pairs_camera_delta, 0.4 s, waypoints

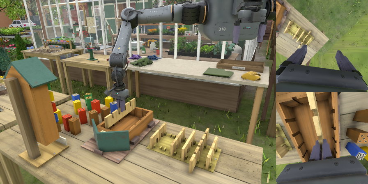R -98 99 1130, 5 93 38, -84 -16 51, 10. L 491 -235 858, 5 92 38, 100 -3 -5, 94. Base. Camera 657, -5 -92 -38

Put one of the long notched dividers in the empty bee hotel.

R: position x=+0 y=+19 z=+7 rotation rx=+0.0 ry=+0.0 rz=+0.0 grip=-10 | L: position x=+0 y=+0 z=+0 | base forward=+0 left=+0 turn_left=+0.0
